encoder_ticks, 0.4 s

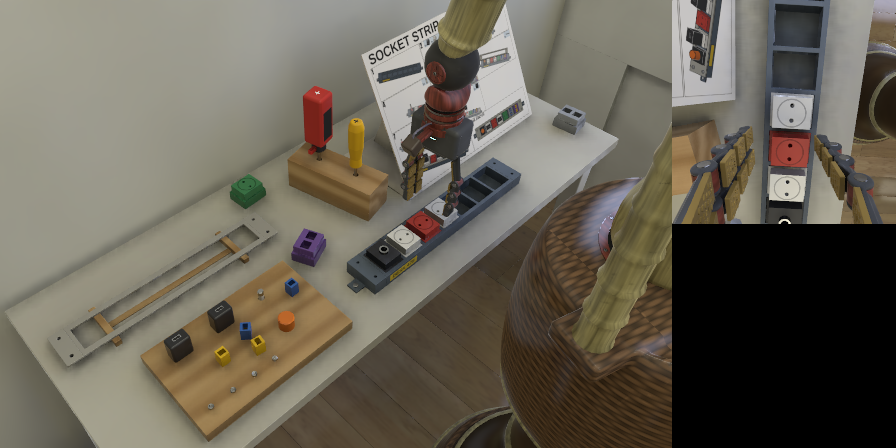R joints -18 10 44 112 -1 13 86, 402 122 89, 1 0 -100, -92 -38 -1, 66. Torso joints 260. Base. Camera -268 649 879, 62 -31 -72, -44 -90 0
1840,2166,2543,3324,2039,2199,3032,66,260,0,0,2048

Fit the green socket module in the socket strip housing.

1715,2190,2519,3281,2048,2242,2954,66,260,0,0,2048
